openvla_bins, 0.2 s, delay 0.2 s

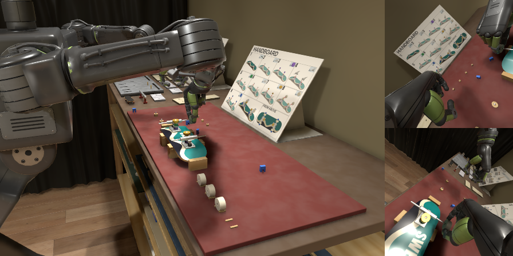R -2 -35 1041, 0 93 36, -33 -34 88, 11, tips 14 30 124, 15 67 125, 7 45 63, -10 43 56, -22 42 51. L -72 -158 1226, 1 93 36, -100 1 1, 13, tips 18 -27 106, 18 -67 108, 6 -44 74, -10 -40 66, -21 -39 59. Base. Camera 425, -1 -93 -36

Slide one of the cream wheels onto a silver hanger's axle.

127 128 128 128 128 128 0 128 128 128 128 128 128 128 128 128 128 128 128 128 128 128 128 128 128 128 128 128 36 128 128 128 128 128 128 128 128 128 128 128 128 128 128 128 128 128 128
